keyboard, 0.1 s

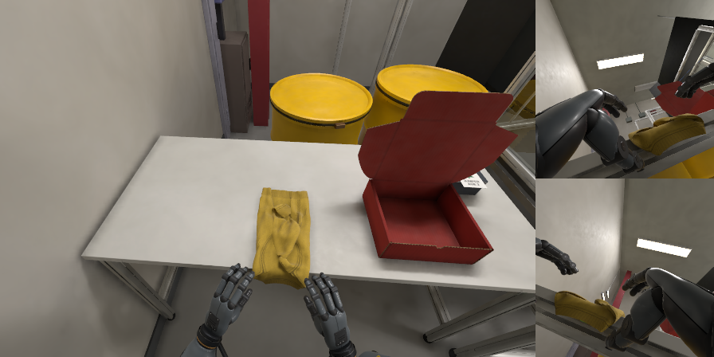R 114 671 225, -42 11 90, 1 -99 13, 83, tips 17 -3 123, 28 96 125, 6 97 125, -17 97 121. L -55 665 243, 58 12 81, -1 99 -14, 83, tips 16 3 123, 28 -96 125, 6 -96 125, -17 -96 121. Base. Head 7 46. Camera 668, 0 72 70, 100 0 0

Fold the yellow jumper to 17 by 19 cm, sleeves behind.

R> a2 w2 x1 L> d2 w2 x1
